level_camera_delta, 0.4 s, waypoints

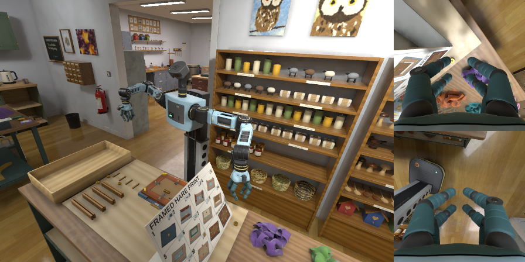R -545 574 1414, 0 100 0, -91 0 41, 12, tips 18 -14 131, 19 14 131, -19 14 131, -19 -14 131. L 228 648 675, 4 98 -18, 97 0 23, 28, tips 18 22 131, 19 -23 131, -19 -22 131, -19 22 131. Base. Camera 787, 2 42 91, 100 -4 0

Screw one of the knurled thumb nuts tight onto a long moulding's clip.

R500500500500500500499i500500500m500500500r500500500 L492574420498500499501t500500500i500500500m500500500r500500500 B500500500
